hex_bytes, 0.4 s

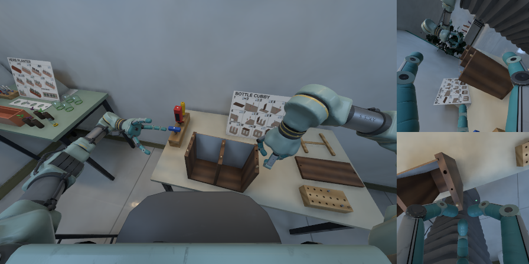R 249 423 240, 0 100 0, 47 1 -88, 19, tips 0 -18 133, 15 9 133, -16 9 133. L -195 446 375, 94 0 -33, -29 50 -81, 142, tips 0 82 146, 71 -41 146, -71 -41 147. Base. Head 0 49. Camera 728, 0 75 66, 100 0 0

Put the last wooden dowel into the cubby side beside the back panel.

A81A398E98007F276ADD8800800800800800800800800800800800800800800800000800800800800800800800800800800800800800800
